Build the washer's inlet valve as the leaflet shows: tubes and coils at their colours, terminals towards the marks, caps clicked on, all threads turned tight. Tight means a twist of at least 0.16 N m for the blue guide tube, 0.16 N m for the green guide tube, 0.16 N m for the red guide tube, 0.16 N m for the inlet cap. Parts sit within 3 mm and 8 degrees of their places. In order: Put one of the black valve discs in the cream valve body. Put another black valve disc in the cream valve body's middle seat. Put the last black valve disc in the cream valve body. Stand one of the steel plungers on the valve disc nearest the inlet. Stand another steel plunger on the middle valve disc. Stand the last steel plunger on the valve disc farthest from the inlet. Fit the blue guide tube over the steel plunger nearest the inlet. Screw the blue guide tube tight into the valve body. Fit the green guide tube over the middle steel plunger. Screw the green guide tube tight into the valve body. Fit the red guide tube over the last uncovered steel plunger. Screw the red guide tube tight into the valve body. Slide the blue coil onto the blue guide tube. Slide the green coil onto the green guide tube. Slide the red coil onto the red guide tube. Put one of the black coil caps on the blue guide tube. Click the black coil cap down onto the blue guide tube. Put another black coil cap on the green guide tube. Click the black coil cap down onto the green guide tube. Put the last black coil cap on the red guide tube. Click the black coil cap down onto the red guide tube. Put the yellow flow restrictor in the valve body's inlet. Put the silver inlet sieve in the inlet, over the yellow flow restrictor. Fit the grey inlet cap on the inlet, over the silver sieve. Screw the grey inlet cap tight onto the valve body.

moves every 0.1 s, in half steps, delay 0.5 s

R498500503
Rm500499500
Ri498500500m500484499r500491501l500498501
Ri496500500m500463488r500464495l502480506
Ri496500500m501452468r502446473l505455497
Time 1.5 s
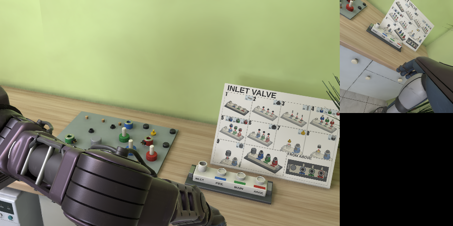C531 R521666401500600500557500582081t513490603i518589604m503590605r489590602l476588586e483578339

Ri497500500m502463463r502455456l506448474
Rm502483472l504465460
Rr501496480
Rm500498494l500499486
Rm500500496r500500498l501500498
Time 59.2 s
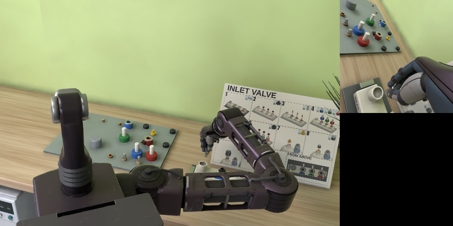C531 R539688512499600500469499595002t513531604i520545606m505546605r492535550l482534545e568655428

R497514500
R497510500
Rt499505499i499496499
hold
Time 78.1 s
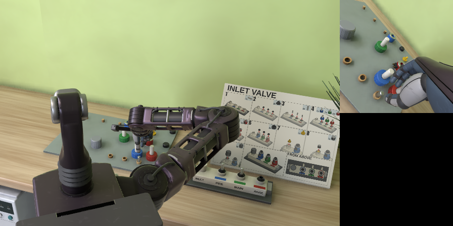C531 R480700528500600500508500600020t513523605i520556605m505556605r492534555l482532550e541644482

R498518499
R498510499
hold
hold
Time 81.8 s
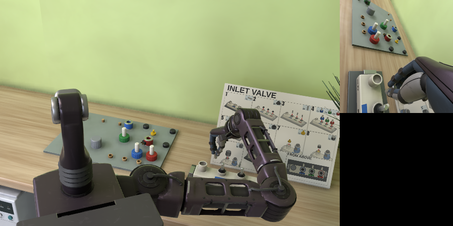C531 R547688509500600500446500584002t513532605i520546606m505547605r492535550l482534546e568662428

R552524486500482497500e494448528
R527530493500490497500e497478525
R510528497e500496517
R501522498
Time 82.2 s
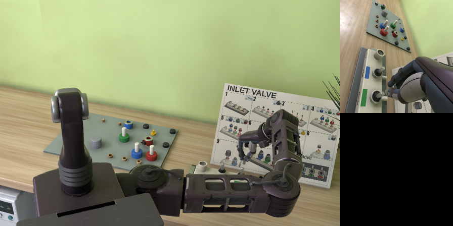C531 R570688503499600500430499571002t513532605i520546606m505547605r492535550l482534546e568655426

R498514499
R497508500
R497504500
hold
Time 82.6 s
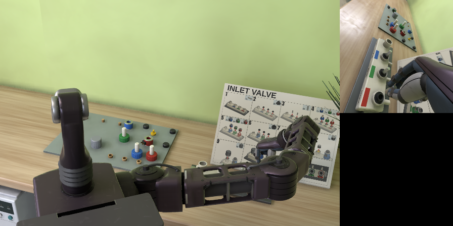C531 R582692500500600500421500562002t513532605i520546606m505547605r492535550l482534546e568647431

hold
hold
hold
R494500501
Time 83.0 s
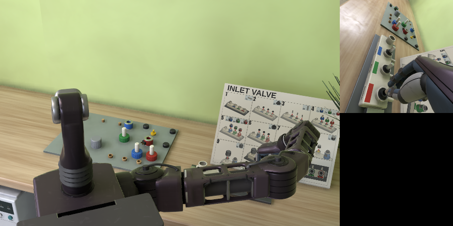C531 R582696499500600500421500561002t513532605i520546606m505547605r492535550l482534546e568647432

hold
hold
R497498500
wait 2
R497500500
R500502500
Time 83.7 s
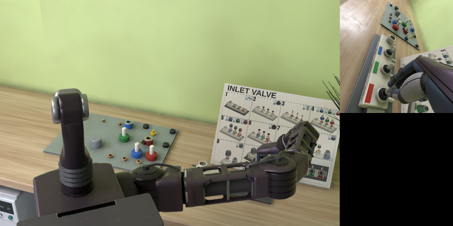C531 R582696500500600500421500561002t513532605i520546606m505547605r492535550l482534546e568647431

R500506500
R497506500
R497506500
R497506500500498500500
R497506500
R496504499500500500500
R496502499
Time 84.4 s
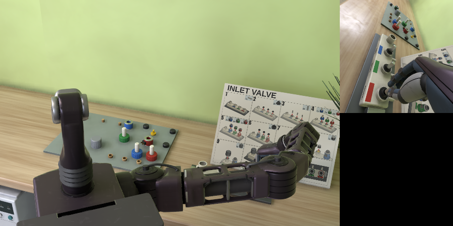C531 R582697500500600500421500561002t513532605i520546606m505547605r492535550l482534546e568647432

R497500500
hold
hold
R497502500t501505499i499497499m500498500
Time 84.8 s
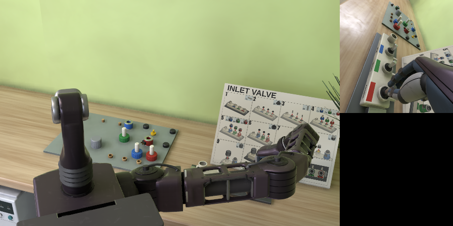C531 R582699500500600500420500561002t513532605i520546606m505547605r492535550l482534546e568648432

Rt500502500i500499500m500499500
R497502500500502500500t500499500i500501500m500501500
Rt500497500i500503500m500503500
Rt500495499i500505499m500505499
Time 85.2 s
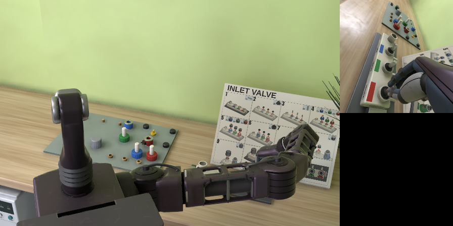C531 R582699500500600500421500561002t513532605i520546606m505547605r492535550l482534546e568648432

Rt500483499i500517499m500517499r500500502l500500501
R496496499t500477499i500524499m500522499r500498503l500499503
R496490499t500481500m500518500
R496476499i499511500r500499503l501499503
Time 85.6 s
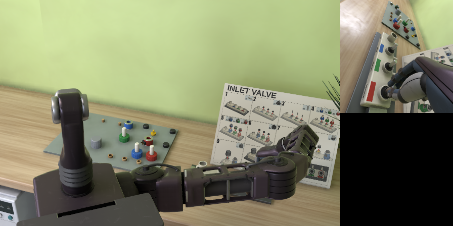C531 R582699500500600500421500562004t513531605i521547606m506549606r492535550l482534546e568648432

R492464501e499486502
R467460511500502500500e496474495
R439462523500504500500r500501501l500500501e497474493
R414472534500504500500e496478492
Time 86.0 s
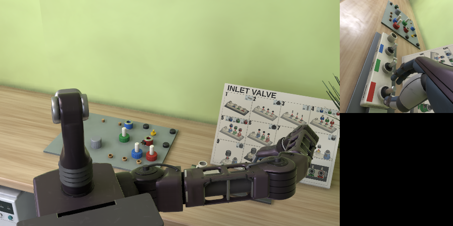C531 R582699500500600500421500562040t513514604i521565605m506567605r492533552l482533547e568648432

R397478539500506500500r500501501e497484500
R391486542
R391490542502504501500
R389492540502506501500
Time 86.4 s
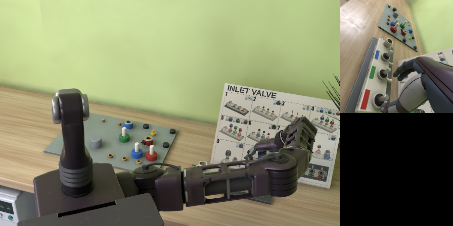C531 R578692501500600500422500562052t513507604i520572605m506572605r492533554l482532549e567645431

R389494540502506501500
R389498540502504501500
R389500540502504501500
R386502541500506503500
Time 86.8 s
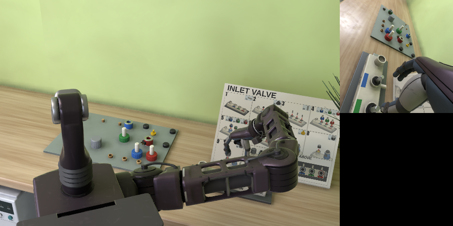C531 R558688509501600499424501565052t513507605i520572605m506572605r492534555l482533550e567641431

R388502542
R388504542500504500500
R389506540500506500500
R390510539502506501500
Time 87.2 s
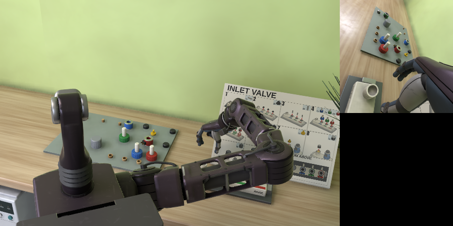C531 R535687517501600500426501568052t513507605i520572605m506572605r492534555l482533550e566641437

R389512540502506501500e450572590
R392514540e439562587
R394518537500504500500e435550579
R410524531500506500500
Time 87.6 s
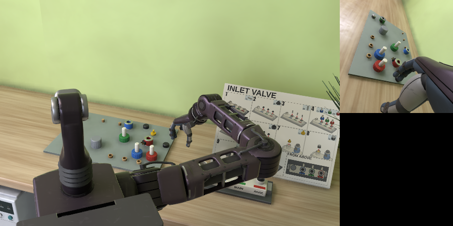C531 R513688526500600499429501570052t513507605i520572605m506572605r492534555l482533550e563648452

R428526524
R452530515503502500500
R475530507
R490520500
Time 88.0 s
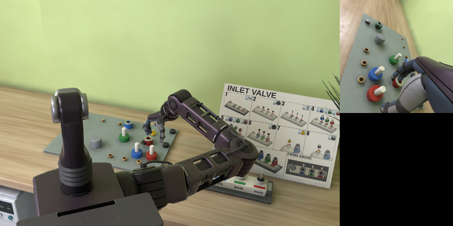C531 R490691535500600499431500572052t513507605i520572605m506572605r492534555l482533550e553663470

hold
hold
hold
hold
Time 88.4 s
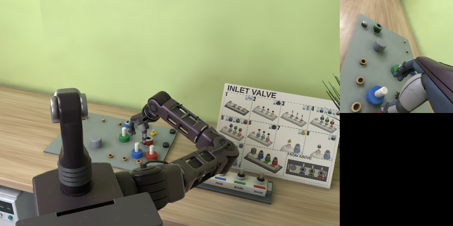C531 R477697540500600500433501574052t513507605i520572605m506572605r492534555l482533550e542670481

hold
hold
R500498497
hold
R500500497
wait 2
R500510497
R500524497
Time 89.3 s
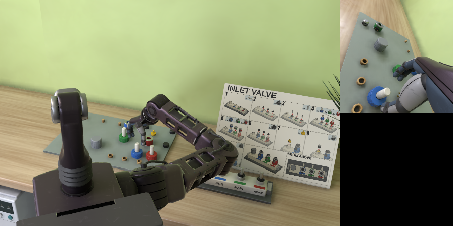C531 R477699540500600500433500574052t513507605i520572605m506572605r492534555l482533550e542671481

R498538496
R498548496
R498548499
R498542499
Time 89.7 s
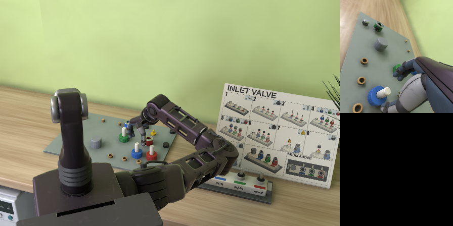C531 R477699540500600500433500574052t513507605i520572605m506572605r492534555l482533550e542671481

R498530499
R500518497
hold
hold
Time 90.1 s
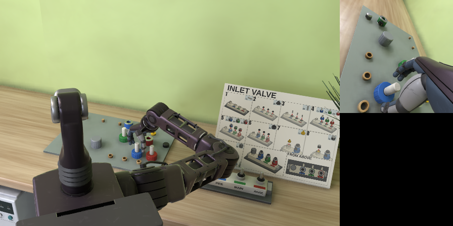C531 R477708539500600500433500574052t513507605i520572605m506572605r492534555l482533550e543673480

hold
R497498500500502500500t500505500i500495500m500495500
hold
Rt500505500i500495500m500495500
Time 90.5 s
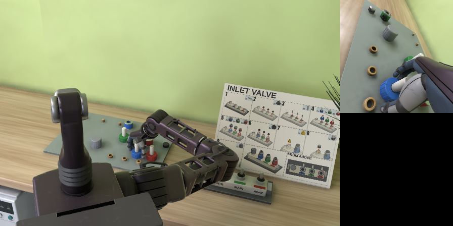C531 R477713539500600500433500574052t513507605i520572605m506572605r492534555l482533550e543675479

Rt500504500i500495500m500495500
Rt500504500i500495500m500495500
R498500499500502500500t500504500i500495500m500495500
Rt500504500i500495500m500495500
R498498499t500499500i500499500m500495500
